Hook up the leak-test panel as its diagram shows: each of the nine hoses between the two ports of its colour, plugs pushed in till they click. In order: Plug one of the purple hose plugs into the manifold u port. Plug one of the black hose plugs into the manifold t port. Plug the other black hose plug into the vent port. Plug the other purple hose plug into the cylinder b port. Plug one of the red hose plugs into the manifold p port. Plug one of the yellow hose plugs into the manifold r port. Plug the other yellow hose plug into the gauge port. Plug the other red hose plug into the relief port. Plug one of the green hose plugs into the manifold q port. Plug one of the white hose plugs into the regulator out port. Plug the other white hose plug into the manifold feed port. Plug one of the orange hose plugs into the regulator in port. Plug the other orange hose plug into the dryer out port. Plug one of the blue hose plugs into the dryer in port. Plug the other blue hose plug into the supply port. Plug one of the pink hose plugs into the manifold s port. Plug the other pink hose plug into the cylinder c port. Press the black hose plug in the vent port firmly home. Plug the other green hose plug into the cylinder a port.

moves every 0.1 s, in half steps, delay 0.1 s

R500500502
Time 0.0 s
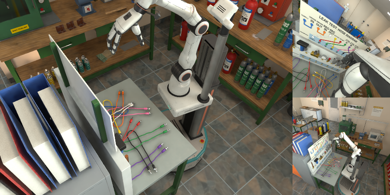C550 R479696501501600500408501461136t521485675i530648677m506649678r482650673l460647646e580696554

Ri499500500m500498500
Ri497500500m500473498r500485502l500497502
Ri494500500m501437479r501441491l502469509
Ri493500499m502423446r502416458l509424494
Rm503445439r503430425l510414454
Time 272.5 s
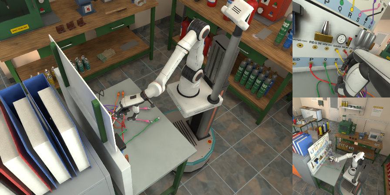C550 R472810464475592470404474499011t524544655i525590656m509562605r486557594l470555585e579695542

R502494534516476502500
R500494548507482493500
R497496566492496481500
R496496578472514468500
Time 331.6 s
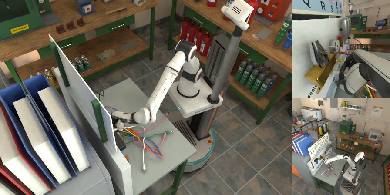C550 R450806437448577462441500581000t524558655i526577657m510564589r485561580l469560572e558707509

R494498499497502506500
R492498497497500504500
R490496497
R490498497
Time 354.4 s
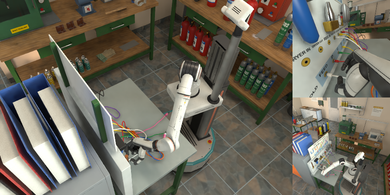C550 R481829408446574460441500581012t524543655i525590656m509562605r486557594l469556585e564721487

R587484544505498495500
R595498533505496493500
R598510521507496493500
R597518515507496493500
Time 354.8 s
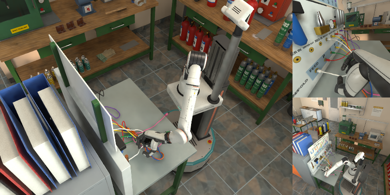C550 R500825417449577461439500579012t524543655i525590656m509562605r486557594l469556585e573712495

R597520511507494491500
R595520512507494491500
R589518512505496493500
R577518510505496493500
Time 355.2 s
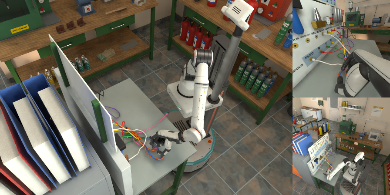C550 R522829420454581463436499577012t524543655i525590656m509562605r486557594l469556585e581710497

R559514508
R540508505
R520504503
R506502503
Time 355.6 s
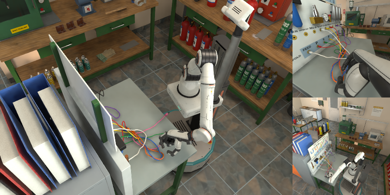C550 R535832421457583463435499576012t524543655i525590656m509562605r486557594l469556585e586710497

hold
hold
hold
hold
hold
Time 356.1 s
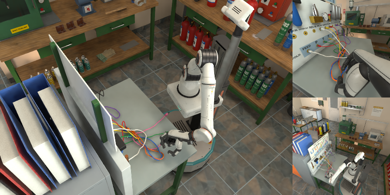C550 R536833422458583464435500576012t524543655i525590656m509562605r486557594l469556585e586710497

R500500500
hold
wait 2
R487512494500506500500
R472526484500512500500
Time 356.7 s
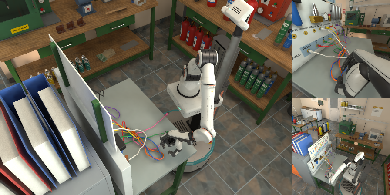C550 R536833421458583464435500576012t524543655i525590656m509562605r486557594l469556585e586710496

R465536477500518500500
R465538477500522500500
R470538482498516500500
R474536484498508500500
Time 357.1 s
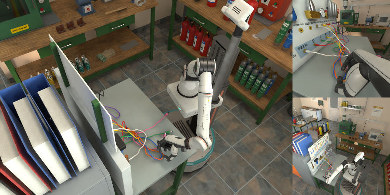C550 R529840417453583470445499584012t524543655i525590656m509562605r486557594l469556585e583718486

R483530492
R492528497
R498524500498500500500
R498522500
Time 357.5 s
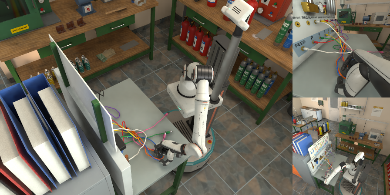C550 R525848414452583472448500586012t524543655i525590656m509562605r486557594l469556585e580725480

R498522502
R498520502
R500512502
hold
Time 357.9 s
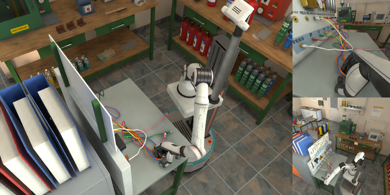C550 R524853414452583471449500586012t524543655i525590656m509562605r486557594l469556585e580727477

R500500502500500500500
R500500502m500500501r500500499
hold
Rt500504499i500496500
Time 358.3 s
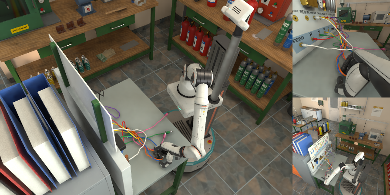C550 R524854414452583472449500586012t524543655i525590656m509561605r486557594l469556585e580728477

Rt500505499i501495500
Rt500504500
Rt500503500i501495500
Ri500495500
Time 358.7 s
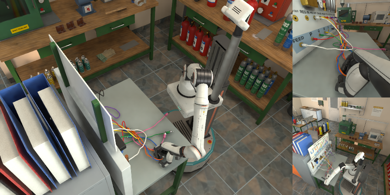C550 R524854414452583472449500586005t525547655i526586657m509561605r486557594l469556585e580728477

Rt500502500i500495500
Rt500503500i500495500
Rt500503500i501495500
Rt500504500i501495500
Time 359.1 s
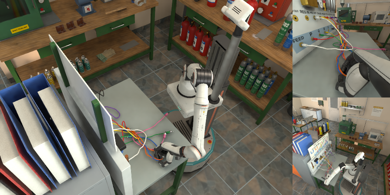C550 R524854414452583472449500586000t524550655i526580657m509561605r486557594l469556585e580728477

Rt500504500i501494500
Rt500504500i500494499
Rt500500499i500498498
Rt501507496i502492495m500501498r500500498l501500498
Rt502513494i503487492m500499495r500500496l501501496
Rt502516493i503484491m500500495r500500496
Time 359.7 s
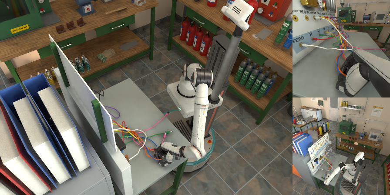C550 R524854414452583472449500586000t525552654i526577657m509562605r486557593l470556585e580728477

Rm500500495r500500496l501501496
Rm500500495r500500496l501501497
Rm500500496r500500496l501501497
Rm500500496r500501496l500501497
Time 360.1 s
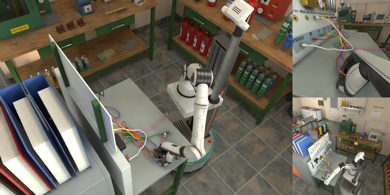C550 R524854414452583472449500586000t525553654i526576656m509562598r486558589l470557580e580728477

Rm500500496r500501496l500500497
Rm500500496r500501496l500500497
Rm500500496r500501496l500501497
R507492495t502513494i503487493m500501496r500501496l500501497
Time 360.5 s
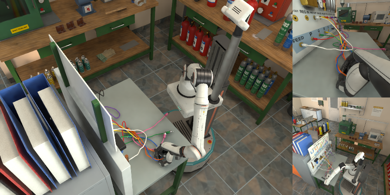C550 R524854414452583472449500586000t525553654i526576656m509562593r486559585l470558576e580728477

R516478486500498500500t501508497i502491496r500501496l500501497
R523468477500494500500t501509496i501490495m500502498
R528468471500492500500t500508497i498492496r499502498
R530470468500490502500t500509496i500490495
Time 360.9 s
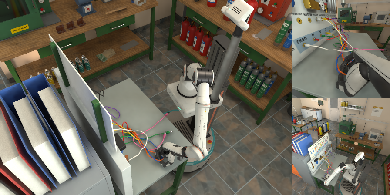C550 R527850411453583471447500585000t525553654i528576657m509563589r486560580l469559572e582727478

R533474464500490502500t501511495i501489494
R533476464498490500500t502512495i503487493
R535478464498488500500t502514494i503486492
R533478464500488500500t502514493i503485491
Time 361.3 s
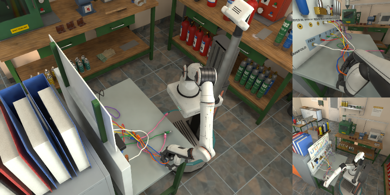C550 R535844403455583467441500581000t524554654i527576657m509564589r485561579l469559572e585726478

R535478462500488500500t501514493
R533478464500488500500
R535478464500488500500i503485492
R535478462498490500500
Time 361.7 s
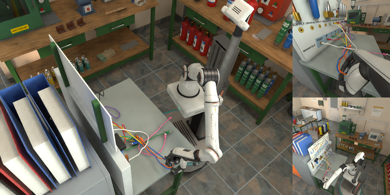C550 R542840394458583464434500575000t524554654i526576656m509564589r485561579l469559572e589727478

R535478462498490500500
R530480468500492500500
R523482475500494500500t501512495i501487493
R514488484t501510495i501489494
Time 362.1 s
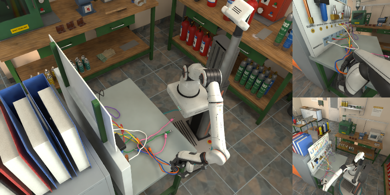C550 R550835386461583461429500571000t525554654i528575657m509564589r485561579l469559572e592728477

Rt502512494i503488493
Rt501508497i502491496
Rt501506498i501493497
hold
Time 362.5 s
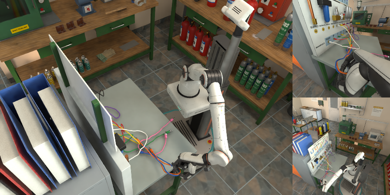C550 R552834384461583460428500570000t525554654i528575657m509564589r485561579l469559572e593729477

R502498502
Ri501492496
hold
Rt501507497
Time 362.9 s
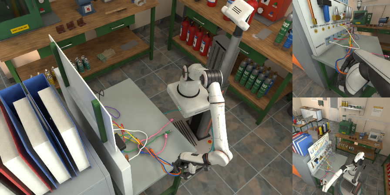C550 R552834384461583460428500570000t524554655i526576657m509564589r485561579l469559572e593729477

hold
R507486491
R519472478
R531458466498496500500
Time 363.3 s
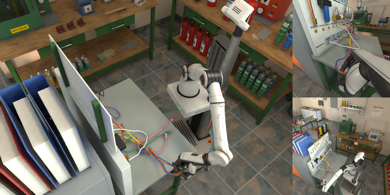C550 R552833383461583460428500570000t524554655i526576657m509564589r485561579l469559572e593729477

R534452458498490502500t501508496i502491495
R534444458498486502500t501507497i502492496
R531442462498484502500t501509496i502491495
R520432472498482502500t501507497i501492496
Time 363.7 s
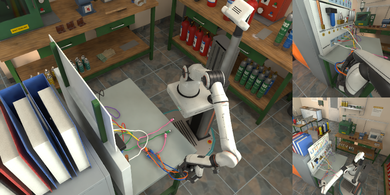C550 R560823374464583457424500565000t524554654i527576657m509564589r485561579l469559572e596730476

R506428485496482501500
R490424499496482501500t501508496i501491495
R478424511496482499500
R471424518496482499500t501510496i502490495
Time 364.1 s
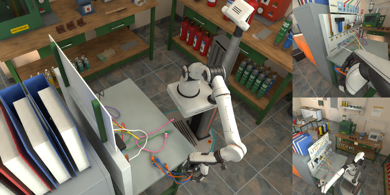C550 R562808369469582451416500554000t524554654i526576657m509564589r485561579l469559572e595723482

R467428524498482502500t501511495i502488494
R464432526498482502500t502513494i503487493
R464432526498482502500t502514493i503486491
R460430527498482502500t502515493i503485491
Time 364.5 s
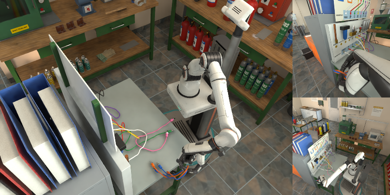C550 R555793373476580446409501542000t524554654i527575657m509564589r485561579l469559572e590711496

R460434527498484502500
R456436529496484501500
R454438528496482501500
R450440530498482502500
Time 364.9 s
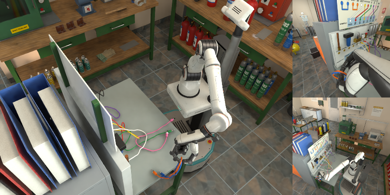C550 R547778378483579441404501529000t524554654i526575657m509564589r485561579l469559572e586702510

R447444531498482502500
R445448533498484502500
R443450533498484502500
R441452533496484501500
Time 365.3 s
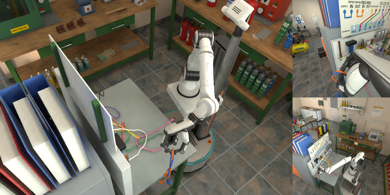C550 R535766384492578438401501514000t524554654i526575657m509564589r485561579l469559572e582698524

R439452532496484501500
R439454532498486502500
R441456533498490502500
R450462528498494500500
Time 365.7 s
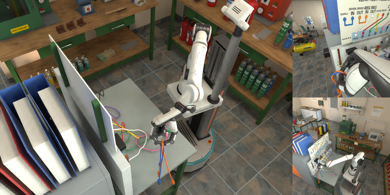C550 R522756390499577436400500502000t524554654i526575657m509564589r485561579l469559572e581696534

R463470523
R478480515500500502500
R491490507
hold
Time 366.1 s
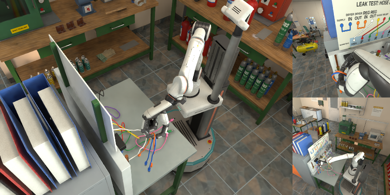C550 R514750395502577436400500498000t524554654i526575657m509564589r485561579l469559572e581695538

hold
hold
hold
hold
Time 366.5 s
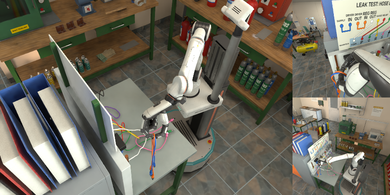C550 R514750395501577436400500498000t524554654i526575657m509564589r485561579l469559572e581695538

hold
hold
hold
hold
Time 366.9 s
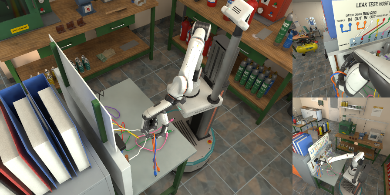C550 R514750395501577436400500498000t524554654i526575657m509564589r485561579l469559572e581695538

hold
hold
hold
hold
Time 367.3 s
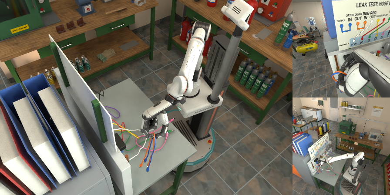C550 R514750395501577436400500499000t524554654i526575657m509564589r485561579l469559572e581695538

hold
hold
hold
hold
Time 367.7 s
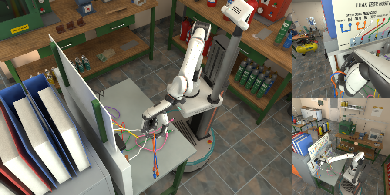C550 R514750395501577436400500499000t524554654i526575657m509564589r485561579l469559572e581695538

hold
hold
hold
hold
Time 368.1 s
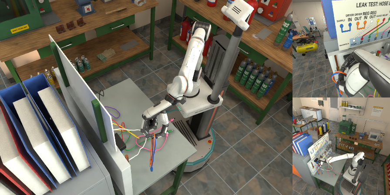C550 R514750395501577436400500499000t524554654i526575657m509564589r485561579l469559572e581695538

hold
hold
hold
hold
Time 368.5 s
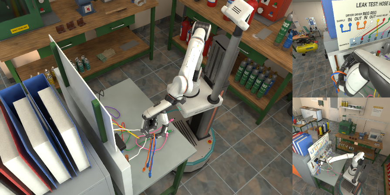C550 R514750395501577436400500499000t524554654i526575657m509564589r485561579l469559572e581695538

hold
hold
hold
hold
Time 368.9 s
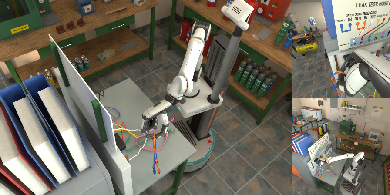C550 R514750395501577436400500499000t524554654i526575657m509564589r485561579l469559572e581695538

hold
hold
hold
hold
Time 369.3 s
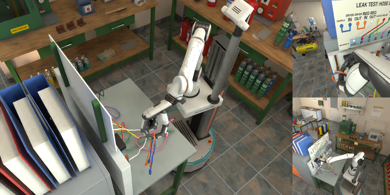C550 R514750395501577436400500499000t524554654i526575657m509564589r485561579l469559572e581695538

hold
hold
hold
hold
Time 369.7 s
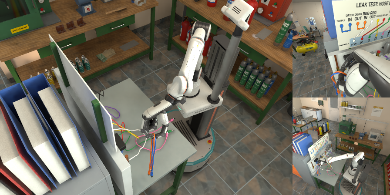C550 R514750395501577436400500499000t524554654i526575657m509564589r485561579l469559572e581695538

hold
hold
hold
hold
